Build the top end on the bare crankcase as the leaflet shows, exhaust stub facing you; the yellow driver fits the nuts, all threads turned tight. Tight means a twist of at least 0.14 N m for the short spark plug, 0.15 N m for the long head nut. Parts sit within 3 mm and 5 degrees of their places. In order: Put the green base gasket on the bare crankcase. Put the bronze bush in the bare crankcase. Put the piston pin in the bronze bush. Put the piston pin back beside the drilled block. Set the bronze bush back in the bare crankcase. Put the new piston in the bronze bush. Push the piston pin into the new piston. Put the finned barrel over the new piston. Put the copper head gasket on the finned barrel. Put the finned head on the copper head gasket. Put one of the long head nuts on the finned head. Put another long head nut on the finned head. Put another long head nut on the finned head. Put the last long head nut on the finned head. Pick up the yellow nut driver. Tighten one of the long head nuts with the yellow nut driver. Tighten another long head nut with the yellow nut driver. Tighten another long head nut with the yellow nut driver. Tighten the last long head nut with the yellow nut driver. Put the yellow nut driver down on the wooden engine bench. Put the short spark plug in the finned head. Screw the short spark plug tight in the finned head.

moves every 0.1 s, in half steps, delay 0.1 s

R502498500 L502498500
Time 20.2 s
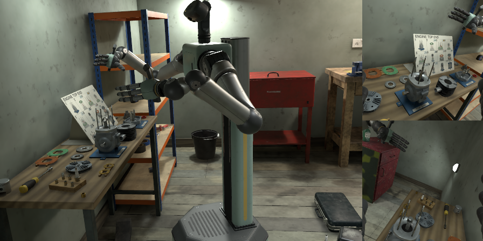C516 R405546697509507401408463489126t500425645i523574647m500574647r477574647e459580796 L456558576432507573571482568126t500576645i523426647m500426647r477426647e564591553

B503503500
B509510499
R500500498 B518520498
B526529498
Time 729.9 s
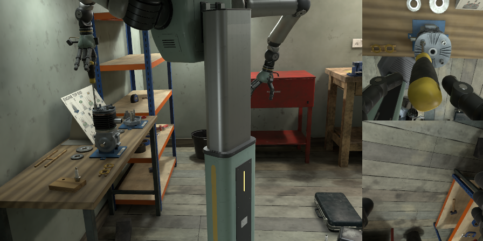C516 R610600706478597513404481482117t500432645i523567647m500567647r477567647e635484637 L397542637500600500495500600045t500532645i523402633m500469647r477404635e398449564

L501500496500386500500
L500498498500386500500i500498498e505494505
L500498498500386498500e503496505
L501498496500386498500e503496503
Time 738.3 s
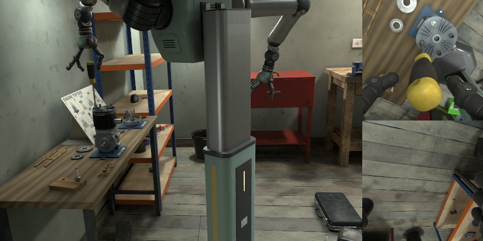C516 R609600706478597513404481482117t500432645i523567647m500567647r477567647e635484637 L396542637501600500584499554055t500537645i523402633m500464647r477402633e402443565

L502498498498388500500i500494494r500493494
L503498497500388498500i500493494
L501498496500388498500r500496496e488520497
L499500496498388500500i500496496
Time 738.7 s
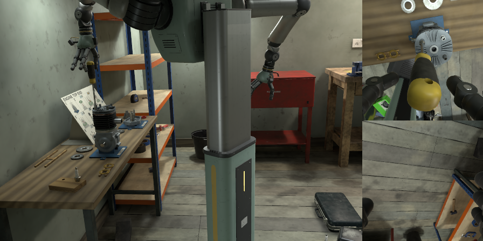C516 R610600706478597513404480482117t500432645i523567647m500567647r477567647e635484637 L397542637501600501516499599055t500537645i523398630m500464647r477397629e398448564

L499498496498388500500i500499499r500499499e501502504
L501500496500390500500r500498498
L502498498500390500500e502498502
L501500496498390498500r500497497e501498504
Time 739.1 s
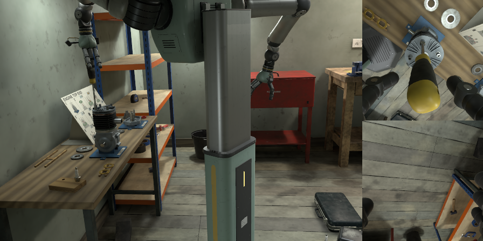C516 R610600706478597513404481482117t500432645i523567647m500567647r477567647e635484637 L397542637501600500437500577055t500537645i523397629m500464647r477400632e398449565

L499498496500388498500r500496496e503494503
L499500496500388500500r500496496
L501498496498388500500r500497498e499506504
L500498498498388498500e503496503
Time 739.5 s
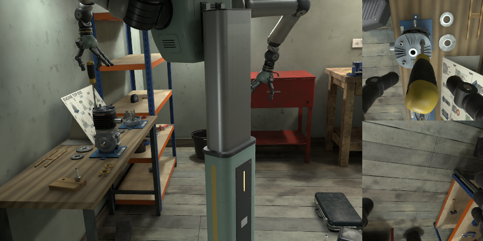C516 R609600706478597513404481482117t500432645i523567647m500567647r477567647e635484637 L397542637501600500400501504055t500537645i523397629m500464647r477400631e398450565

L500498498500388498500r500497497e503494503
L501498496500390500500e500502502
L501498494500390500500r500499499e500500500
L499500496500396498500
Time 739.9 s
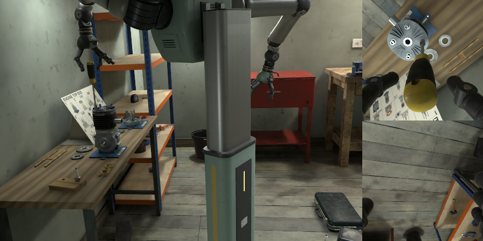C516 R610600706478597513404481482117t500432645i523567647m500567647r477567647e635484637 L397542637501600500430501429055t500537645i523397629m500464647r477397629e398449565

L498498498500434498500
hold
L501498496
L503498497500500500500
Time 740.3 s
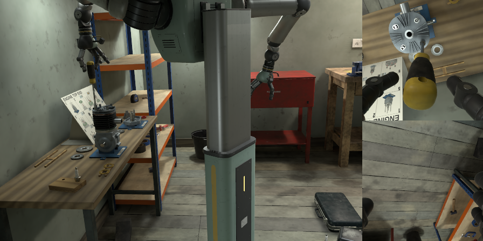C516 R609600706478597513404481482117t500432645i523567647m500567647r477567647e635484637 L397542637501600501453501411055t500537645i523397629m500464647r477397629e397451564

L501498496
Lt500498500m500502500
L501498496t500495500m500505500
Lm500505500
Lt500495500m500506500
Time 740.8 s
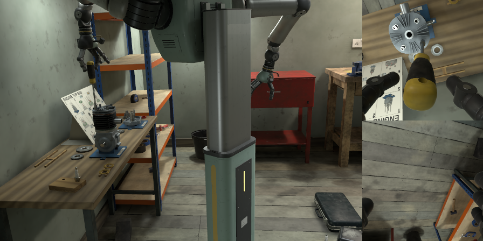C516 R609600706478597513404481482117t500432645i523567647m500567647r477567647e635484637 L397542637501600501454501411051t500535645i523397629m500467647r477397629e397450564

Lt500495500m500506500
L501498496500502500500t500495500m500506500
Lt500495500m500506500
L501498496t500495500m500506500
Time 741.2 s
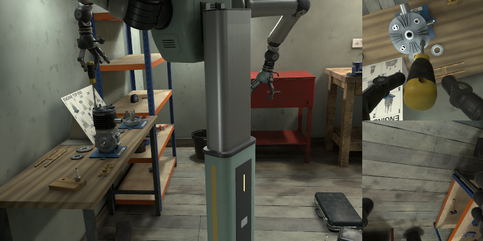C516 R609600706478597513404481482117t500432645i523567647m500567647r477567647e635484637 L397542637501600500453501412039t500530645i523397629m500474647r477397629e397450564

L501498496500502500500t500495500m500506500
L501498496500504500500t500495500m500506500
L500498498500510500500t500495500m500506500
L500498498502522500500t500494498i500501501m500510496r500501501
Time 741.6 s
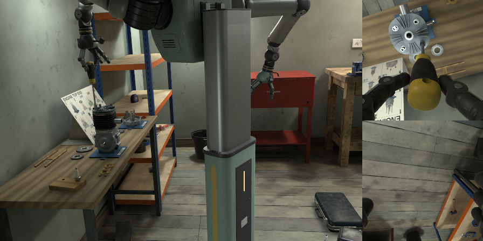C516 R609600706478597513404481482117t500432645i523567647m500567647r477567647e635484637 L397542637501600500451501413029t500526645i523397629m500479647r477397629e397450565

L501500496502534500500t500484494i500504504m500525489r500505505e507488504
L499500496500554502500t500475489i500506505m500537479r500506505
L501498496500576502500t500473488i500507506m500539478r500506505
L501496496502592500500t500473488i500508506m500539478r500506505
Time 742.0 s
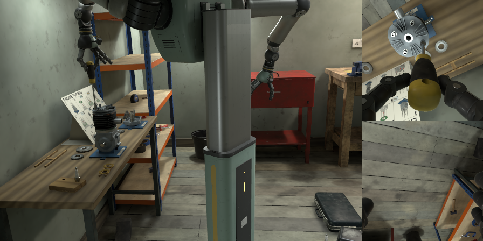C516 R609600706478597513404481482117t500432645i523567647m500567647r477567647e635484637 L397542637501600500425500434025t500524645i523402634m500481646r477402633e399447565

L500496498502600500500i500506504r500506505e514478503
L499498496502604500500i500505503r500507505
L501498496502606502500i500506504
L501496496502608502500i500507504
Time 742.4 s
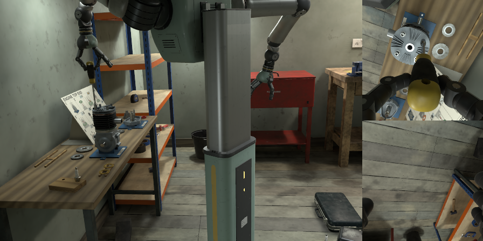C516 R609600706478597513404481482117t500432645i523567647m500567647r477567647e635484637 L397542637501600500400501504025t500524644i523410639m500481646r477409639e402443565

L501496496500606502500r500504502e509490506
L500498498500596500500r500504503
L498498498502584500500i500503502r500505503e498504502
L499498496502572500500i500503502
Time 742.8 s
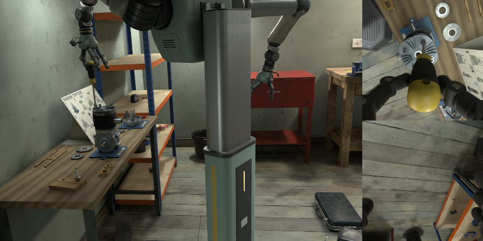C516 R610600706478597513404481482117t500432645i523567647m500567647r477567647e635484637 L397542637501600500430501571025t500524644i523417643m500481646r477413641e403442566

L499498496502560500500i500503501r500500499
L501498496502550500500i500501500r500500499e500504502
L503498497502542500500r500502501
L500498498500540502500i500502501r500505503
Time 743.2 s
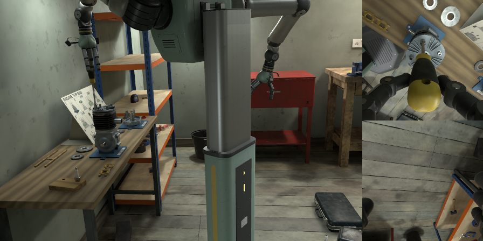C516 R610600706478597513404481482117t500432645i523567647m500567647r477567647e635484637 L397542637501600500466500594025t500524644i523420644m500481646r477416642e403442565

L498498498500540502500
L500496498502538500500e496502499
L501498496502538500500e489514495
L499498496502538500500
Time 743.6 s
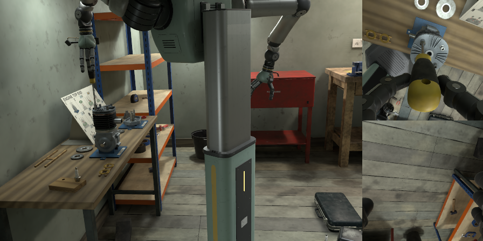C516 R610600706478597513404480482117t500432645i523567647m500567647r477567647e635484637 L397542637501600500496500600025t500524644i523421645m500481646r477420645e402442566

L501498496500538500500
L503498497500540500500
L501498496502540500500
L501498496502540500500e494506499
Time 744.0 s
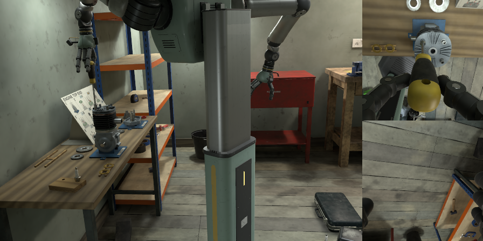C516 R610600706478597513404481482117t500432645i523567647m500567647r477567647e635484637 L397542637501600500525500597025t500524644i523421645m500481646r477421645e403441566

L501498496502538500500
L499498496500538500500
L501496496500540500500
L502496498502540500500
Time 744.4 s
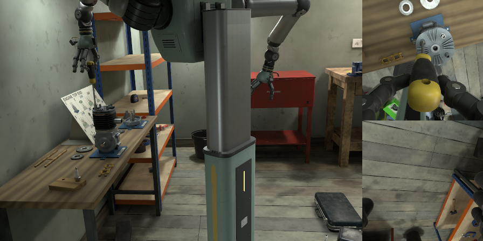C516 R609600706478597513404481482117t500432645i523567647m500567647r477567647e635484637 L397542637501600500553500585025t500524644i523421645m500481646r477421645e403441566

L502498498502540500500e496506499
L501498496500540500500e490514498
L499496496500538498500
L501498496500528498500
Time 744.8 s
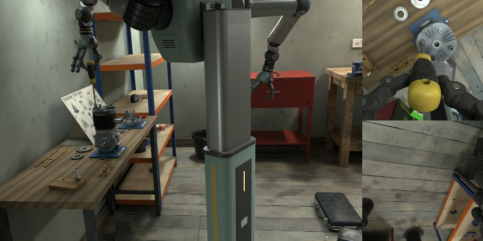C516 R609600706478597513404481482117t500432645i523567647m500567647r477567647e635484637 L397542637501600500575500566025t500524644i523421645m500481646r477421645e402442566

L503498497502518500500
L503496497502514500500
L501498496500496500500
hold
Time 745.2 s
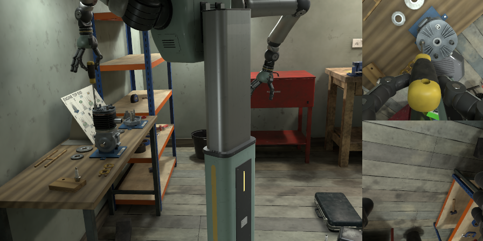C516 R609600706478597513404481482117t500432645i523567647m500567647r477567647e635484637 L397542637501600500583499556025t500524644i523421645m500481646r477421645e403442566

hold
hold
hold
L501498496500510498500
L501498496500520498500
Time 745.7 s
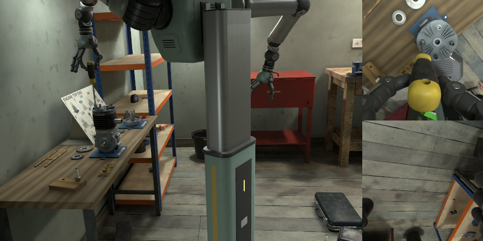C516 R609600706478597513404481482117t500432645i523567647m500567647r477567647e635484637 L397542637501600500581499559025t500524644i523421645m500481646r477421645e403442566

L501498496500524500500
L503498497502524500500
L503498497502516500500
hold
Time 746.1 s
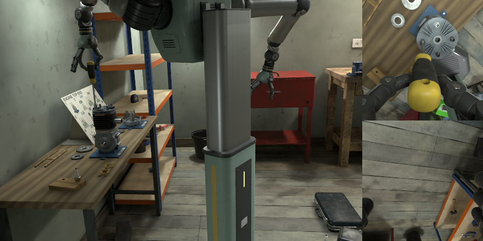C516 R609600706478597513404481482117t500432645i523567647m500567647r477567647e635484637 L397542637501600500589499545025t500523644i523421645m500481646r477421645e403441566

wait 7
Lt500486495m500522491
Lt500499500m500501500
Lt500501500m500499500
hold
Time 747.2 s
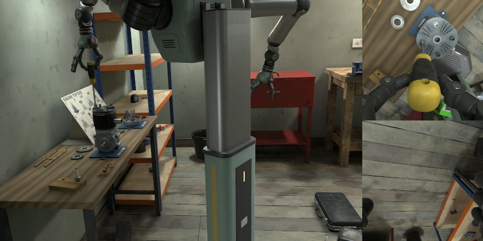C516 R609600706478597513404481482117t500432645i523567647m500567647r477567647e635484637 L397542637501600500589499545028t500524645i523421645m500479647r477421645e403441566

Lt500501500
Lt500501500m500500499
Lt500505500i500498499m500496500r500498499
Lt500510500i500488493m500490500r500488493
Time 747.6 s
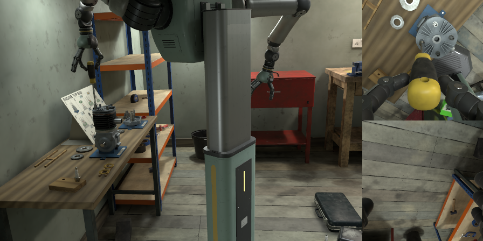C516 R609600706478597513404481482117t500432645i523567647m500567647r477567647e635484637 L397542637501600500590499544032t500527645i523421645m500477646r477421645e403441566

Lt500509500i500483490r500483490
Lt500504500i500482488m500494500r500484489
Li500487491m500498500r500490492
Lt500499500i500492494r500492493
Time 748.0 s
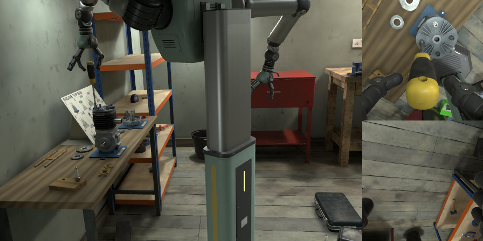C516 R609600706478597513404481482117t500432645i523567647m500567647r477567647e635484637 L397542637501600500590499544047t500534645i523402633m500469647r477404634e403441566

Li500495496
Lr500496497
hold
hold
L501498496502502500500
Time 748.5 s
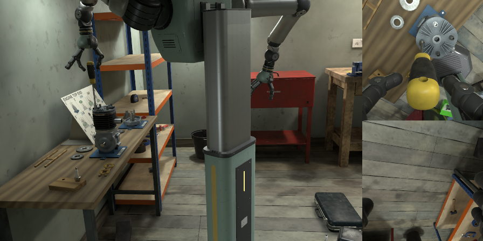C516 R609600706478597513404481482117t500432645i523567647m500567647r477567647e635484637 L397542637501600500590499544047t500533645i523398630m500469647r477397629e403441566

L501500494507508504500
L500500490520510511500
L501500488537506518500
L501500486549502521500
